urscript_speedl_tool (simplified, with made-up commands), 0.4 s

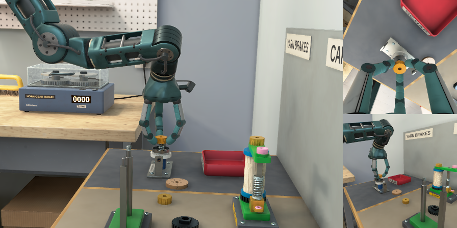R -18 279 1075, 0 100 0, 15 0 -99, 27, tips 0 -22 153, 19 11 153, -18 10 153. Camera 365, 1 20 98, 100 -3 0

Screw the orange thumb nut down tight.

speedl(in_tool([0.000, -0.002, 0.001, 0.00, 0.00, 0.41]), a=5)
rq_move(240)
set_thumb([0.000, 0.039, -0.022])
set_index([-0.050, -0.029, -0.035])
set_middle([0.049, -0.029, -0.036])
